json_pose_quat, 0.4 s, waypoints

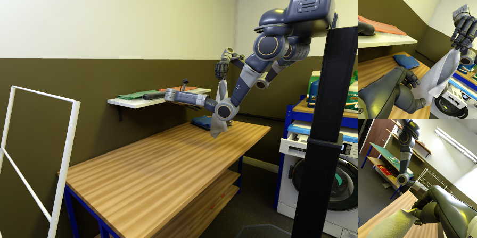R 429 -91 1267, -10 36 -93, -26 89 38, 0, tips 14 42 124, 22 51 126, 4 51 126, -13 47 122, -27 49 109. L 477 58 1116, -64 -61 -47, -69 72 0, 36, tips 15 -21 125, 21 -72 125, 4 -72 125, -12 -73 121, -28 -75 109. Base. Camera -140 989 1354, 63 -72 -28, -76 -65 -3
{"right": {"position": [0.429, -0.091, 1.267], "rotation": [0.026, 0.141, -0.971, -0.190], "gripper": 0.000, "thumb": [0.014, 0.042, 0.124], "index": [0.022, 0.051, 0.126], "middle": [0.004, 0.051, 0.126], "ring": [-0.013, 0.047, 0.122], "little": [-0.027, 0.049, 0.109]}, "left": {"position": [0.477, 0.058, 1.116], "rotation": [0.480, 0.318, -0.795, 0.193], "gripper": 0.036, "thumb": [0.015, -0.021, 0.125], "index": [0.021, -0.072, 0.125], "middle": [0.004, -0.072, 0.125], "ring": [-0.012, -0.073, 0.121], "little": [-0.028, -0.075, 0.109]}, "base": [0.000, 0.000, 0.000]}

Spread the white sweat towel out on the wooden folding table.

{"right": {"position": [0.429, -0.091, 1.268], "thumb": [0.018, 0.071, 0.111], "index": [0.019, 0.032, 0.117], "middle": [0.005, 0.042, 0.121], "little": [-0.028, 0.050, 0.109]}, "left": {"position": [0.477, 0.057, 1.116], "rotation": [0.478, 0.319, -0.795, 0.193], "gripper": 0.035, "thumb": [0.015, -0.022, 0.124], "index": [0.021, -0.073, 0.125], "middle": [0.004, -0.073, 0.125], "ring": [-0.012, -0.074, 0.121], "little": [-0.028, -0.076, 0.109]}}
